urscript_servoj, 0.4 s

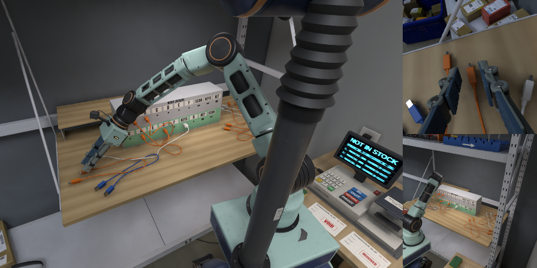R joints -10 46 40 95 26 28 -86, 411 518 41, -13 69 -71, 98 17 -1, 30. Torso joints 324. Camera -280 349 583, 78 -29 -56, -33 -94 4
servoj([-0.1667, 0.8049, 0.7068, 1.6595, 0.4624, 0.4920, -1.5091])
rq_move(200)
set_torso([0.324])

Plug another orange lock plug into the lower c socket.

servoj([-0.1603, 0.8425, 0.7164, 1.6690, 0.4594, 0.4543, -1.5363])
